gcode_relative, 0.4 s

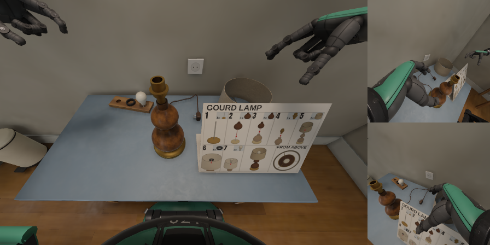R 422 -241 400, -11 57 -82, 99 17 -1, 96, tips 15 -12 123, 23 106 124, 6 106 125, -10 40 71, -21 39 61. L 469 321 451, -35 -74 -57, -91 42 0, 75, tips 15 -2 124, 24 -91 125, 7 -92 125, -10 -40 66, -21 -39 60. Base. Head 0 45. Camera 142 0 549, 60 0 -80, 0 -100 0

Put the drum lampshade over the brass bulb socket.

T1 G91 G1 X10.4 Y-6.0 Z-11.2 A-6.1 B2.3 C-0.6 S73.1
T1 M100 (thumb) 0.3 14.4 1.0
T1 M100 (index) 0.8 -19.6 1.2
T1 M100 (middle) -0.1 -16.3 0.0
T1 M100 (ring) -0.7 1.0 -4.8
T1 M100 (little) 0.0 1.8 -3.5
T2 G91 G1 X0.0 Y0.0 Z0.0 A0.0 B0.0 C0.0 S75.5
